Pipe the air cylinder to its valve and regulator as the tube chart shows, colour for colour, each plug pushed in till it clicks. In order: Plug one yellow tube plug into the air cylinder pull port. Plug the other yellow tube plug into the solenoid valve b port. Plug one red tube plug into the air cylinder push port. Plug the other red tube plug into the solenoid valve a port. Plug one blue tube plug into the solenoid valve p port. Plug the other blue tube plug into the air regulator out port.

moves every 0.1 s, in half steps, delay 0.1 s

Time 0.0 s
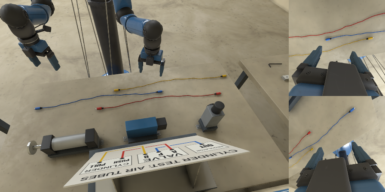C553 R387624387500600500403500526094e370591461 L508643396500600501403500525094e473604465

hold
B502503505
B506509516
B511518531
B516527545
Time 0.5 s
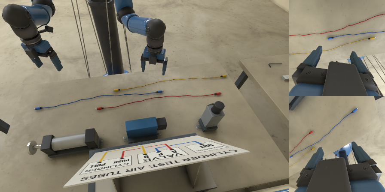C553 R396624383501600500402501521094e376591456 L515642398501600500402501520094e478604465

B520534557
B522538564
B522541568
B522541568
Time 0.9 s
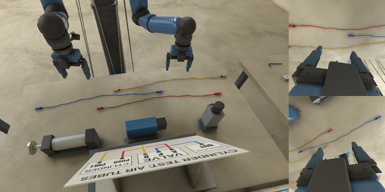C553 R431625369500600500400500504094e395591441 L547643404500600501400500504094e495604464

B520537564
L497496506 B518531555
B514525543
B510517529
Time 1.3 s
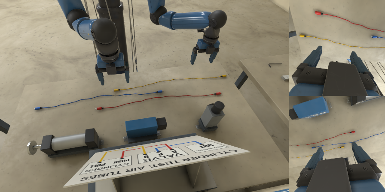C553 R472624363500600500401500486094e424590426 L579643418499600501401499486094e517604468

B505507514
hold
hold
hold
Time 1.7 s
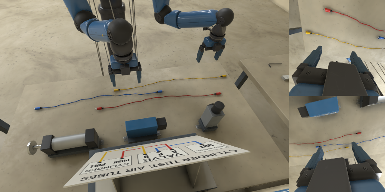C553 R480625363500600500402500482094e433590423 L585643422499600501402500482094e524604470

hold
hold
hold
R501506499e500506500 L500508500e500506500
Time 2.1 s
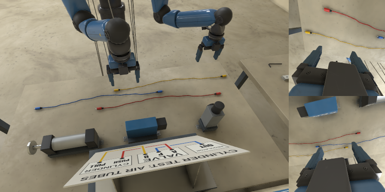C553 R479624363500600500402500482094e432591423 L584643422500600501402500482094e523604470

R497520500e500522500 L497518500e500522500
R496536501e500538500 L496534501e500536500
R496548501e499544501 L499546501e499542501
R500552500e497544503 L500552500e499542501
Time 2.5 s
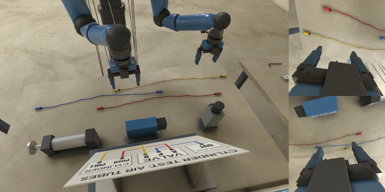C553 R479631363500600500402500482094e432595423 L584649422500600501402500482094e523608470

R503546500e499542501 L501546499e499540501
R503538500e500540500 L503540500e500540500
R500538500e500540500 L501538501e500540500
R499534501e501540499 L499534501e500540500
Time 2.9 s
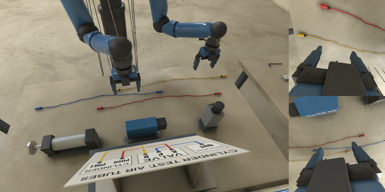C553 R479641363500600500402500482094e432604423 L585659422500600501402500482094e523618470

R499522501e503534497 L497522500e501536499
hold
R500500500
hold
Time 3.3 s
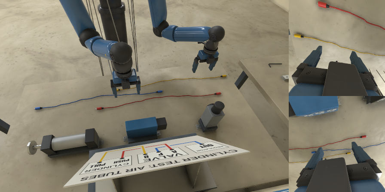C553 R479645363500600500402500482094e432611423 L584663422500600501402500482094e523625470

hold
hold
R497508506499508501460 L507502502499492499460
R493516513497518503460 L517506503497482497460
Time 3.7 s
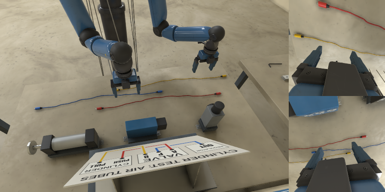C553 R479645363500600500401500483094e432611423 L584663422500600500402500481094e523624470

R490524521496526504460 L528506506496474496460
R485528528493534504500 L535506508496468493500
R482528534493536504460 L538506508496466493500
R479526533493536504468 L539504509496466493461
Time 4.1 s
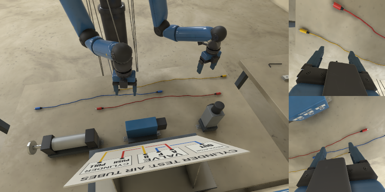C553 R476651368497600496400497505067e430614428 L591665423504600498408503461074e525624470

R479526533494536506500 L542504509496466493500
R479526536494536506500 L541506508494466494500
R479524539493534504500 L542504507494466494500
R478522541493534504500 L544502508495466491500
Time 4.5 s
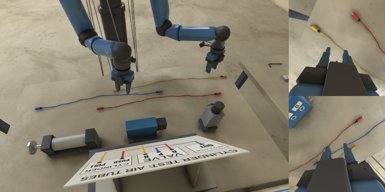C553 R471657377491599492407494536042e424620438 L601666425510599496424505435043e529623469

R478522541494536506500 L544502508495466491500
R476522539494536506500 L542506509496466493500
R478522538494536506500 L541506508496466493500
R477522536494536506500 L539504507496466493500
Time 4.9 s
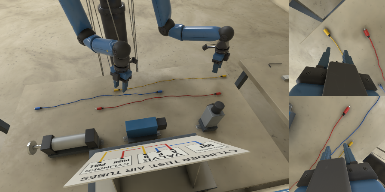C553 R466661385485599491418493557042e421622444 L610667427516599496441506419043e531622469

R479520536494536503500 L538506508494466494500
R481522535493536504500 L537508507494466494500
R481522532494536506500 L534508506496466493500
R482522531494534506500 L531510506496466493500
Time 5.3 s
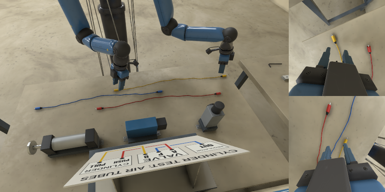C553 R462666392479597491438494578042e416624450 L618669428521598498465505407043e535621467

R484522527493534504500 L527512505496466493500
R484522524493536504500 L525514503495466491500
R487524521496536504500 L523516503495466491500
R491524517496534504500 L517518503494466494500
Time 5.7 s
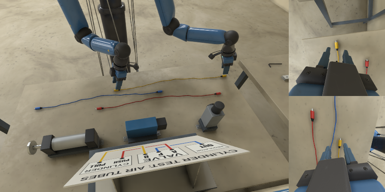C553 R458671398474596492462497592042e413625453 L624672429527596501491503400043e537620467

R494520511496530504500 L510516502496472496500
R496516507494524503500 L506514500496478496500
R497516503496516501500 L503514500499486496500
R499514501499508501500 L501512501500492497500
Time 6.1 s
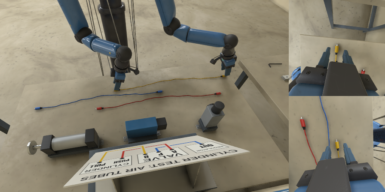C553 R457676400470595495483500599042e413625454 L627676430530595504512500401043e538620466

L500506500
R500502500 L500502500
hold
L500500500
hold
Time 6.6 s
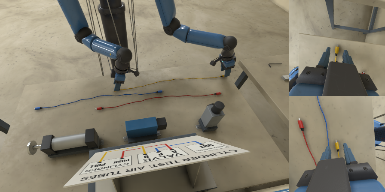C553 R457677400469595495484500599042e413625454 L627677430531595504513500401043e538620466

hold
hold
R499498501
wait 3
R500516500500502500485 L501514499500494500485
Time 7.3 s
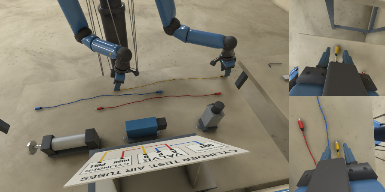C553 R457677401469595495484500599042e413625454 L627677430531595504513500401043e538619466

R500530497 L501528499499490501500
R500530497 L501530499
R500524500 L500524500500498500500
R500516500 L500516500
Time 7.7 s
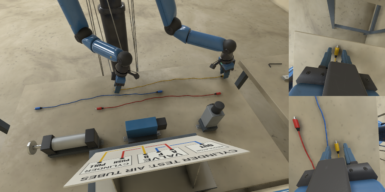C553 R457683400469595495485500599042e413625454 L627682429530595505518500402028e539619465

R499508501 L499508501
hold
R500500500
R500500500500500500470 L500500500500500500473
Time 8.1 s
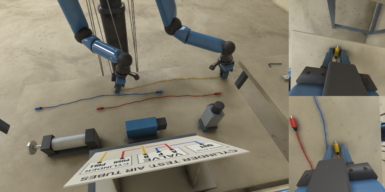C553 R457684400469595495485500599027e413625454 L627684429530595505518500402028e539619465

hold
R500500500
hold
hold
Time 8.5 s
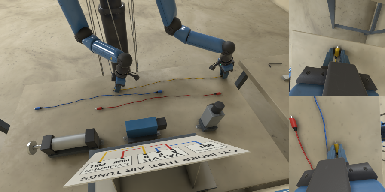C553 R457684400469595495485500599012e413625454 L627684429530595505518500402018e539619465

hold
hold
hold
R488488484 L482488484
R472474468500498500500 L463474467500502500500
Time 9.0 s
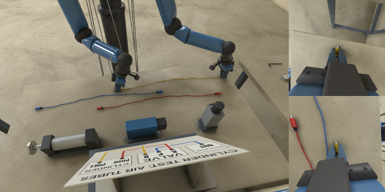C553 R457684400469595495485500599012e413625454 L627684429530595505518500402013e539619465

R459466457500486500500 L439464453500516500500
R449462449500472500500 L422460444500528500500
R445464448500466500500 L412464443500532500500
R445468451500468500500 L408468444500532500500
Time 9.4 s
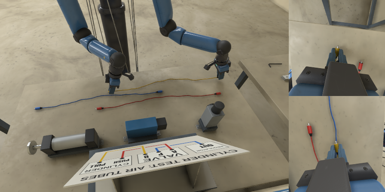C553 R449677391470595492474500597012e411626453 L615677420531595502507500400013e531622465

R449470452499470501500 L406472445501532501500
R450474454499470501500 L406476445500530503500
R449478455499472501500 L405478447499528501500
R447480456499474501500 L402480447500526500500
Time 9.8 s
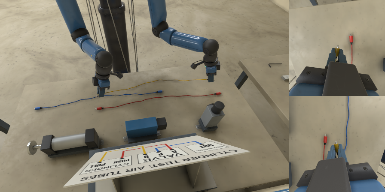C553 R437671380473595485452500588012e407626454 L594671407531595495483500401013e521624468

R449480458500474500500 L401480448500526500500
R450482456500474500500 L399482450500526503500
R451484458499474501500 L399486450500526503500
R453486459499474501500 L399488450499526501500
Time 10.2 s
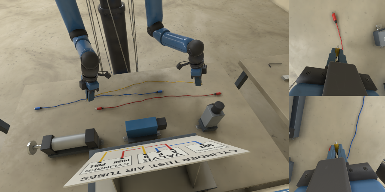C553 R425667370477595480435500576012e406626453 L573666396529595489464500407013e515625470

R453488459500474500500 L399488450499526501500
R453488459500474500500 L399488450500526500500
R453490459499474501500 L399490450500526500500
R454492461499474501500 L399492450500526503500
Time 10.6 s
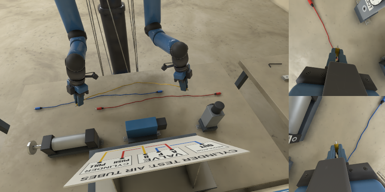C553 R415664361482595476421500561012e405626450 L550664385527595484446500416013e511626469

R456494462500474500500 L399496450500528503500
R457494461500474500500 L398498451500528500500
R459496459500474500500 L398496448499528501500
R460500461500472500500 L398498448500528503500
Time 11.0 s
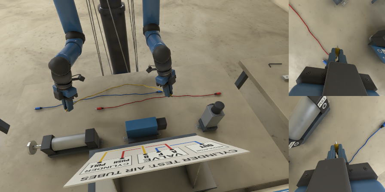C553 R405663352487595472410500544012e403625446 L528663374523595479430501428013e508625464

R461502459499470501500 L398502448499530501500
R461504459499470501500 L399504450500532500500
R464506460500466500500 L401508448500534500500
R470512460500464500500 L402512447499536501500
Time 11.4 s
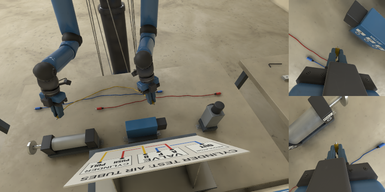C553 R395664342494595470402500520012e400623437 L503663361517595474414501449013e503622453

R477516461500464500500 L413516450500538503500
R485518464500464500500 L426520454500536503500
R495518472499468501500 L447520465499532501500
R500518480499476501500 L467518474499526501500
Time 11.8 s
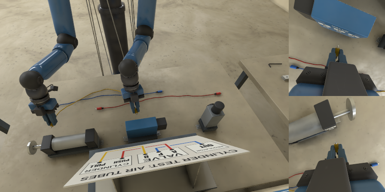C553 R391667334502595470400500495012e398621431 L486667351509595471404500471013e499619446

R506516486500486500500 L481516480500514500500
R507514490 L486514486500504500500
R506508494 L492508491
hold
